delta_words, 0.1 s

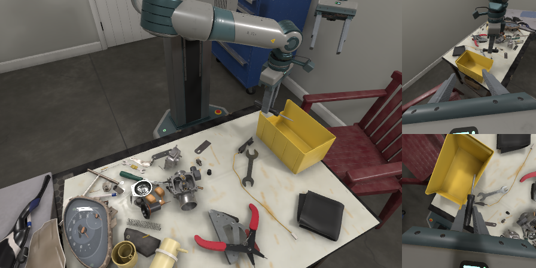R 234 627 703, -1 100 1, -63 0 -78, 21. L 445 500 877, -25 64 -73, -95 0 32, 80. Camera 815, 0 74 68, 100 -1 0

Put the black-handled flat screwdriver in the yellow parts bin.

R right 67 down 4 away 1 cw 13 tipright 1 close 21 L right 0 tipaway 0
